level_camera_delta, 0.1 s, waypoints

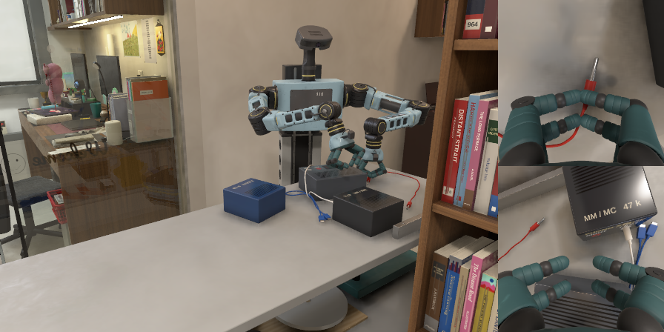R 349 431 1304, 31 89 -33, -91 17 -37, 26, tips 19 -21 109, 19 21 109, -19 21 109, -19 -21 109. L 498 548 1540, 0 100 0, -99 0 17, 0, tips 19 4 109, 19 -6 110, -19 -6 109, -19 6 109. Base. Camera 559, -1 30 95, 100 2 0

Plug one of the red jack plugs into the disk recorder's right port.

R500500501501500500501t500500500i500500500m500500500r500500501 L501500500500500500500t500506498i500497497m500497497r500504498 B500500500
